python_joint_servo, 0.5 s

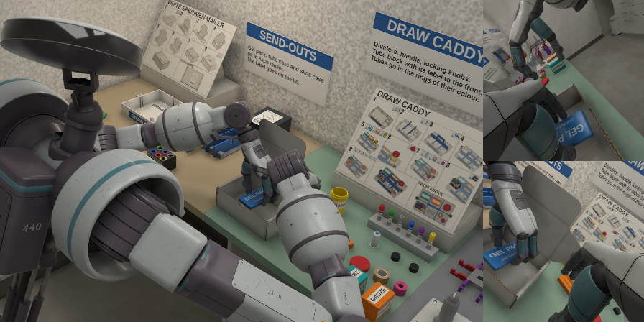R joints 64 54 -45 130 39 -82 50, 631 -181 995, 7 1 -100, 98 16 7, 81, tips 21 7 153, 30 108 155, 6 109 154. L joints 68 28 -46 98 78 -81 -41, 668 -7 927, 1 -3 -100, 3 100 -3, 53, tips 21 -20 153, 30 -93 154, 6 -95 154. Torso joints 486. Base. Camera -387 -864 1963, 62 55 -56, 70 -72 7
right.servo_j([1.111, 0.939, -0.793, 2.269, 0.673, -1.428, 0.877])
right.gripper.move(0.081)
right.move_thumb(0.021, 0.007, 0.153)
right.move_index(0.030, 0.108, 0.155)
right.move_middle(0.006, 0.109, 0.154)
left.servo_j([1.195, 0.485, -0.809, 1.715, 1.365, -1.411, -0.708])
left.gripper.move(0.053)
left.move_thumb(0.021, -0.020, 0.153)
left.move_index(0.030, -0.093, 0.154)
left.move_middle(0.006, -0.095, 0.154)
torso.move(0.486)
base.move(0.000, 0.000, 0.000)

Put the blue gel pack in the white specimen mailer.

right.servo_j([1.110, 0.939, -0.793, 2.270, 0.672, -1.428, 0.877])
right.move_index(0.031, 0.108, 0.155)
left.servo_j([1.144, 0.481, -0.827, 1.678, 1.332, -1.358, -0.766])
left.gripper.move(0.039)
left.move_thumb(0.023, -0.035, 0.151)
left.move_index(0.029, -0.084, 0.153)
left.move_middle(0.006, -0.090, 0.153)
